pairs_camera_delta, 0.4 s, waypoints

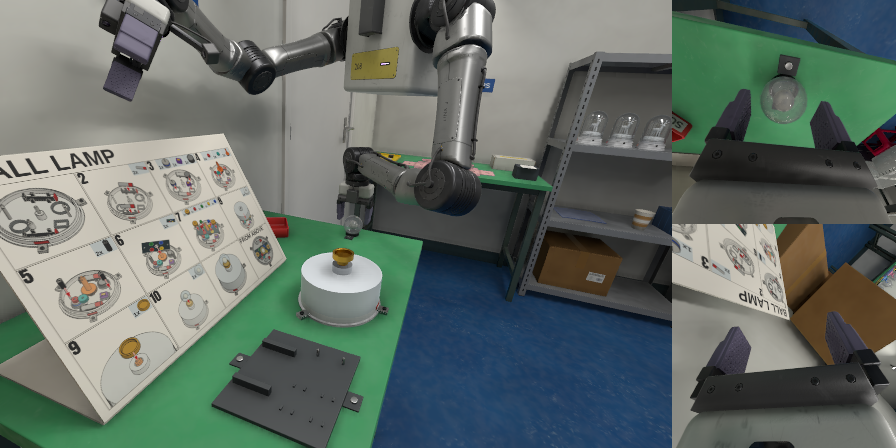R -305 -223 458, -7 94 -33, 66 -21 -72, 94. L 55 -22 963, -7 93 36, 94 18 -29, 75. Base. Camera 380, 7 -93 -36

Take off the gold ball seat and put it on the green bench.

R: position x=+0 y=+0 z=+0 | L: position x=-2 y=-35 z=-61 rotation rx=-0.2 ry=-0.1 rz=+0.1 grip=-23 | base forward=+0 left=+0 turn_left=+0.0
